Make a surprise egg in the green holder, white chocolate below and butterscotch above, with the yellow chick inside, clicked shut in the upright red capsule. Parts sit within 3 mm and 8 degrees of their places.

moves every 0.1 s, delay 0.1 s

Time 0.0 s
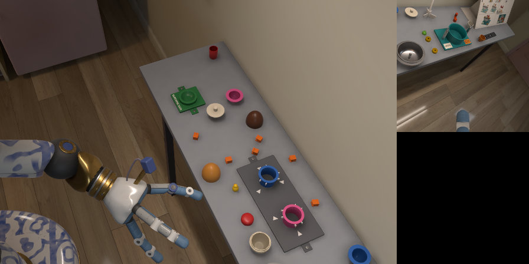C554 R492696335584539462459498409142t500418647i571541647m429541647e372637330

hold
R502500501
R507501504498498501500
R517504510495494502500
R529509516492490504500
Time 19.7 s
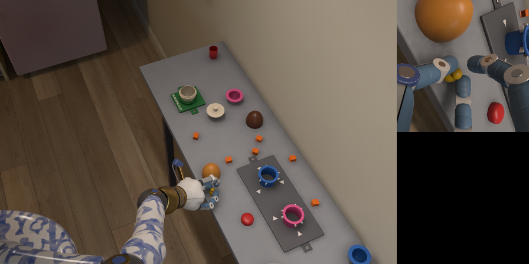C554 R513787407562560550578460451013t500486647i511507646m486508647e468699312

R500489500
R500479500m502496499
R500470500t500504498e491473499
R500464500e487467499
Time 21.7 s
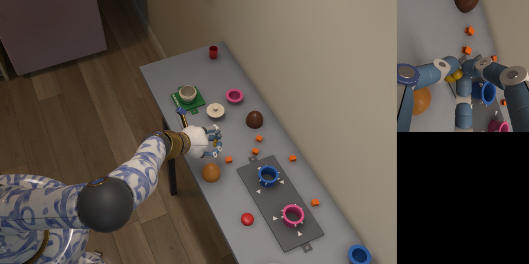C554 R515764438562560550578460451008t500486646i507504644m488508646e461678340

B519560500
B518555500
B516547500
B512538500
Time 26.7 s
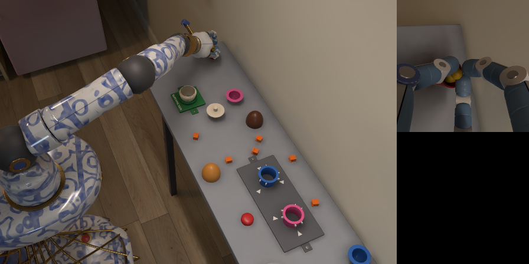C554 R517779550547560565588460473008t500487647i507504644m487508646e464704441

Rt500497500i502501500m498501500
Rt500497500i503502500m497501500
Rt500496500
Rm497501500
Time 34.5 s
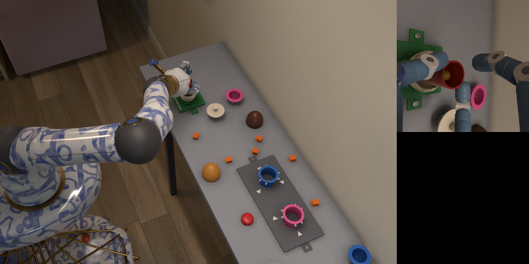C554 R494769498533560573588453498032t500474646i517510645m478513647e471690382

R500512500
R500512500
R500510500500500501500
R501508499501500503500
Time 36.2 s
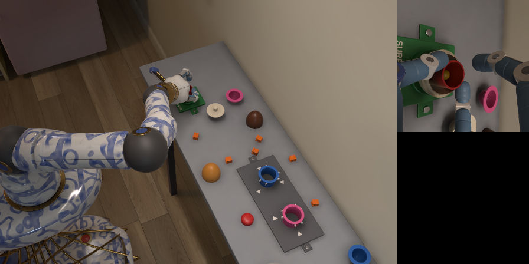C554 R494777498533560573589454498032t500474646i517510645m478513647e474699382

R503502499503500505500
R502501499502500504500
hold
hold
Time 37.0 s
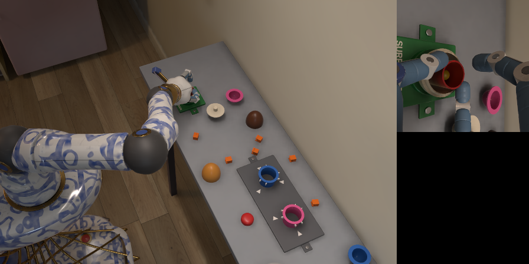C554 R494777498531560573590457497032t500474646i517510645m478513647e474699381

R498499500499500497500
R499500500
R500501500500500501500
R502501499502500504500
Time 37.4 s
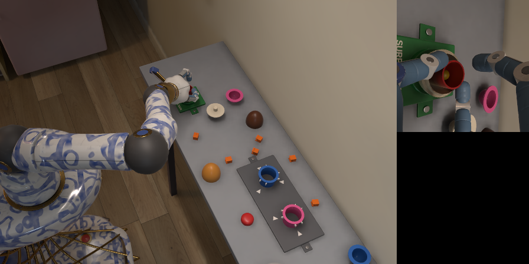C554 R494777498533560572588453498032t500474646i517510645m478513647e474700382

R503501498503500506500
hold
hold
hold
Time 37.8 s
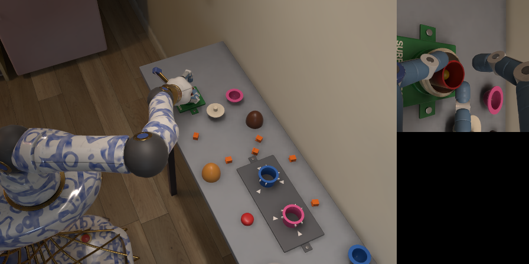C554 R495777498530560574591459497032t500474646i517510645m478513647e474700380

R499499501499500497500
R498498502497500495500
R497498502497500496500
R498499501498500497500
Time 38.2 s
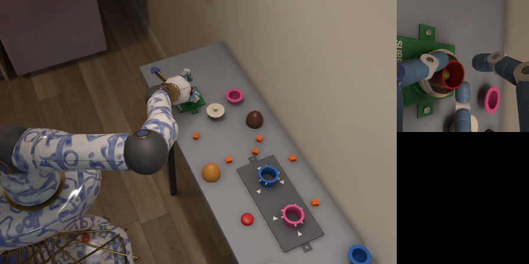C554 R494777498533561573589455498032t500474646i517510645m478513647e474700381

R499500500500500499500
R501501500501500501500
R502501499502500504500
R502501498503500505500
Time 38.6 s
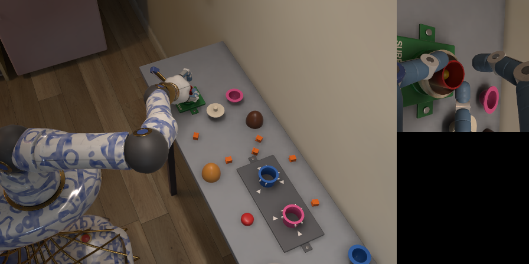C554 R494777498533561573589455498032t500474646i517510645m478513647e474699382

R502501498502500504500t500503499m505496497
R501500499
hold
hold
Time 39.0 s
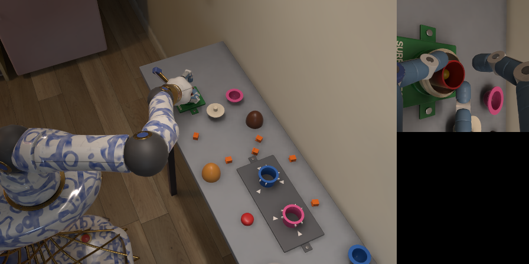C554 R495778498530560574591459497031t500474646i517510645m479513646e474700381

R500499500t500503499m502496499
Rt500501500m501499500
R500499500t500499500m499500500
R500498500t500499500i501501500m499501500
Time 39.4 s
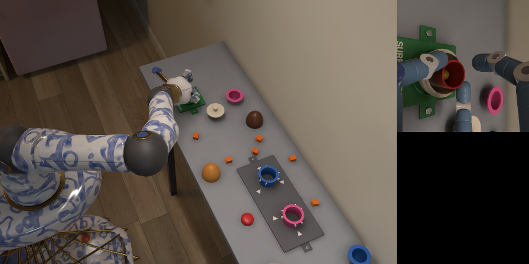C554 R495777498530560574591459497032t500473646i517510645m479513646e474700381

R500496500t500498500i502501500m498501500
R500495500t500498500i503502500m498501500
R500493500t500494500i508504501m495502500
R500493500i509505501m494503500
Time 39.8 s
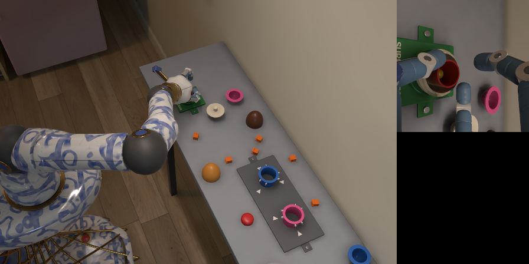C554 R495776498530560574591459497037t500471646i520511645m477515646e473698381

R500495500i508505501
Ri505503501
Ri503502501m498500500
hold
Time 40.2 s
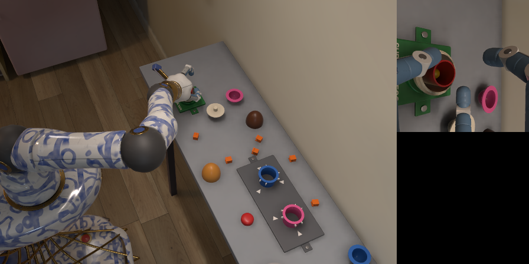C554 R495774498530560574591459497051t500466646i529517646m471517646e473696381

R500499499t500502500i499499500m501499500
R501496496500502502500t500505499i494497499m506497499
R503493491499505503500t500502500i498499500m501499500
R508492479497509506500t500505499i494497499m506497499
R512492468496513508500t500499501i501501501m499501501
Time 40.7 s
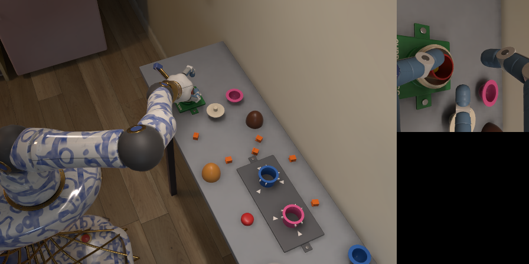C554 R496772495532562572592462493045t500469646i526515646m474515646e472694380

R516493460496515510500
R517496457496515510500
R518497455495516510500t500499500e478465495
R518498454495516510500i501500500e476463502
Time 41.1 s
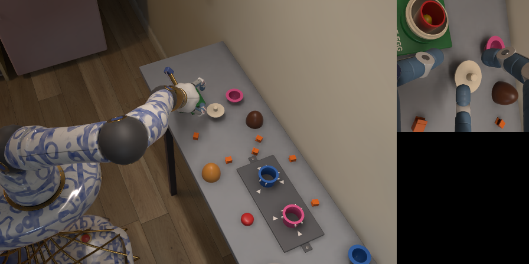C554 R502770478537570561593474474046t500469647i526516647m473516647e465680376

R518498454495515511500e474459513
R517500455495515511500e472456529
R515501461495514509500
R514500467496512507500
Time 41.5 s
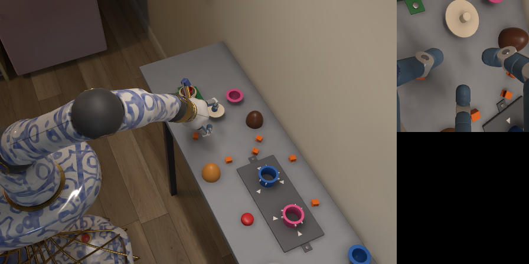C554 R509770458537580548588486455047t500468647i527516647m473516647e455664380

R514498470496510506500
R515497465496512507500
R516499457495514509500
R518501452494515510500
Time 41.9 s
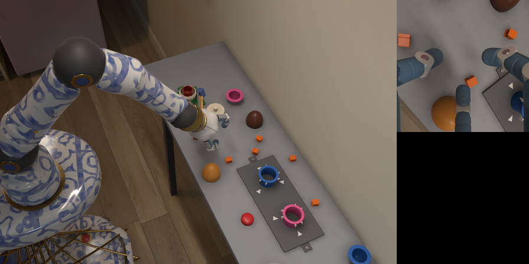C554 R516769443536585539581492441047t500468647i527516647m473516647e445653402

R519502453494516511500
R519503454494516511500
R518504454494516510500
R518504454494516510500
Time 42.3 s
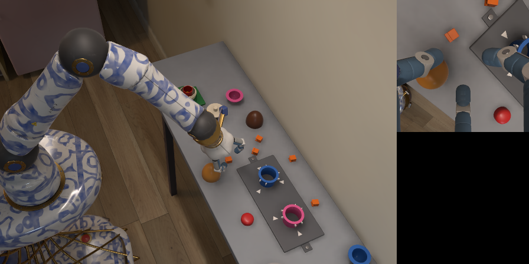C554 R523770423529592525566499425047t500468647i527516647m473516647e446655410

R518505455494516510500
R518506457495516510500
R517507458495516510500
R516509460495516510500
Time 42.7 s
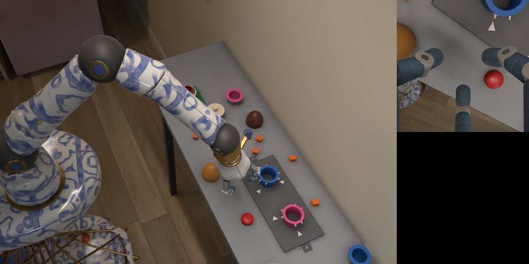C554 R530772404519597513547502412047t500468647i527516647m473516647e453662413

R516511462495516510500
R514515467495515510500
R512519473495514509500
R508520483497511507500
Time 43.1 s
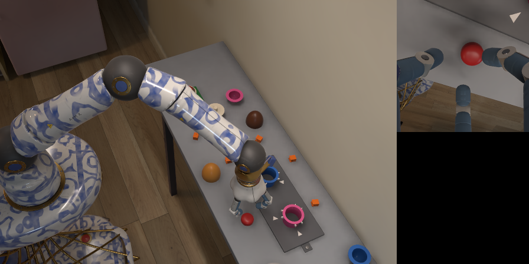C554 R536776390508600504528502404047t500468647i527516647m473516647e464675412

R503518492498508505500
R501511497499505502500
R500504500
hold
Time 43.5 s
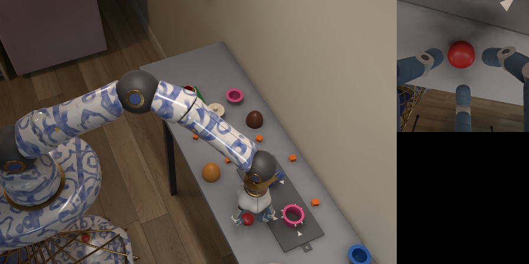C554 R538783385500600500515500401047t500468647i527516647m473516647e469685411

hold
R500505501
R499510501
R499513500
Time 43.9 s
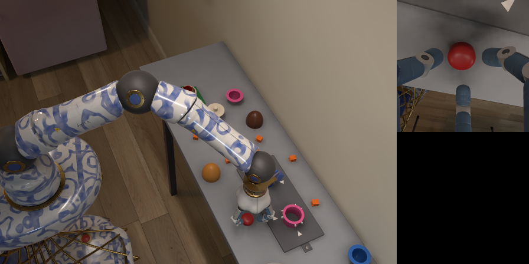C554 R537785386500600500515500401047t500468647i527516647m473516647e469686411

R499513500
R499511500
R500508500
R500504500
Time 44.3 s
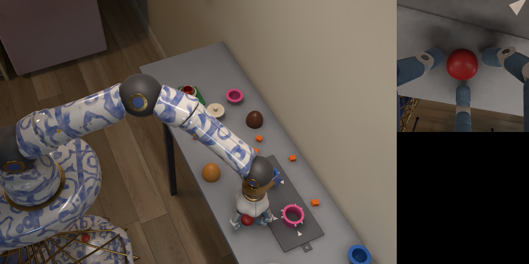C554 R537790386500600500515500401047t500468647i527516647m473516647e470688411

hold
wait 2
Rt500505500i495497500m504497500
hold
Rt500505500i495497500m504497500
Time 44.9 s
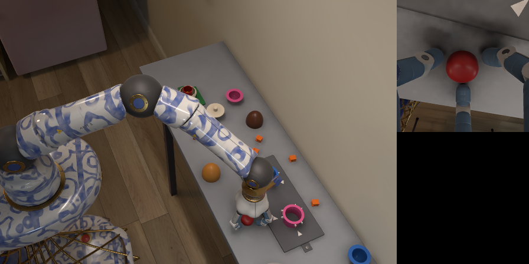C554 R537790386500600500515500401045t500469647i526515647m474516647e471689411

Rt500505500i495497500m505497500
Rt500505500i495497500m505497500
Rt500505500i495497500m505497500
Rt500502499i497498498m503498498
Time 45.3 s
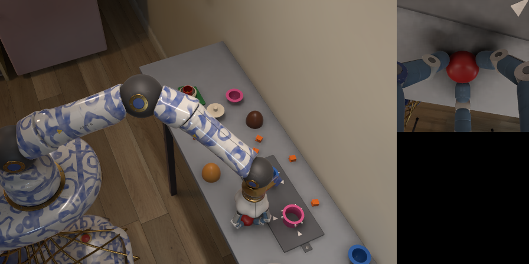C554 R537790386500600500515500401033t500476647i521512647m479512647e471689411

Rt500504498i494497497m505497497
R500497500
R500491500i495497498
R500484500
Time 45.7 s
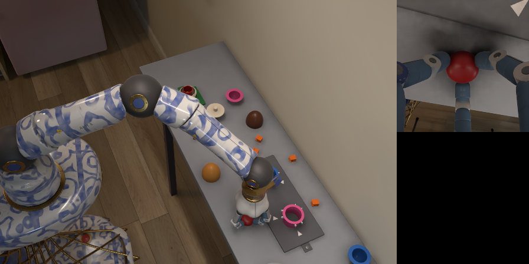C554 R537790386500600500515500401031t500476647i520511647m479512646e471688411

R500479500
R500478500
R500481500
R500488500
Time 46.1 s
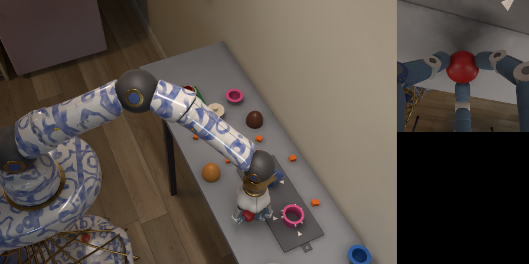C554 R537782386501600500515500401031t500476647i520511647m479512646e469684411

hold
hold
R500500500
hold
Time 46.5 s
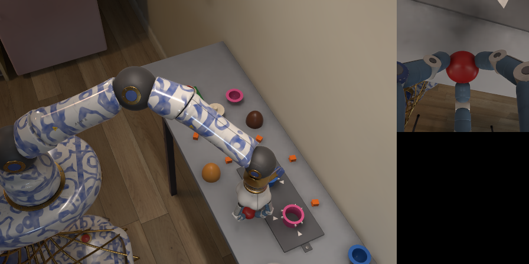C554 R537779386500600500515500401031t500476647i520511647m479512646e468683411

R500495500500499500500
R500488501500498500500
R497478507500495500500
R493470517500492500500
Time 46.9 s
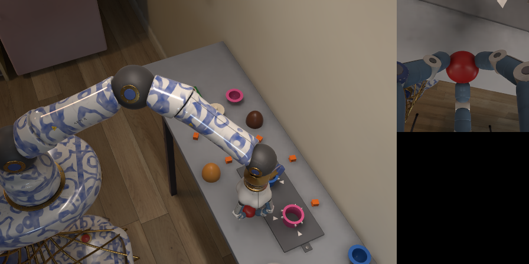C554 R537776386500600500517500401031t500476647i520511647m479512646e467681411

R488469529499489501500
R485475539499488501500e480479523
R483482545500488500500e479481524
R481486548500489500500
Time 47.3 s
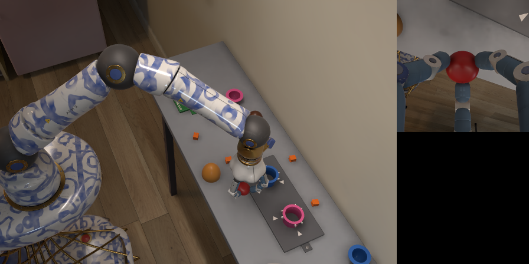C554 R532764399500600500532500405031t500476647i520511647m479512646e460672418

R481489548500490501500
R481493548500490501500
R481495549500490501500
R480496549500490500500
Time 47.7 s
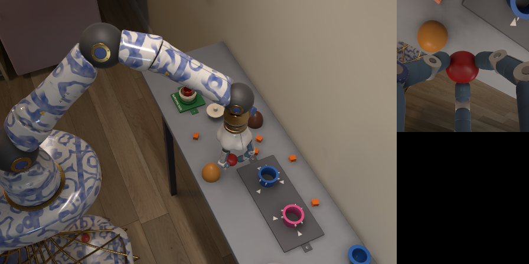C554 R525761417500600500545499411031t500476647i520511647m479512646e451666427

R481498549501491500500
R481498549501491500500
R481499549500491501500
R480500549500491501500
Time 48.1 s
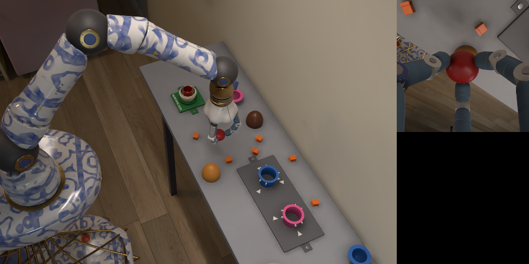C554 R516760440501600500558500419031t500476647i520511647m479512646e444662434

R481501548500491500500
R482502546501491500500
R482502547501491500500e488505519
R482503546500491500500
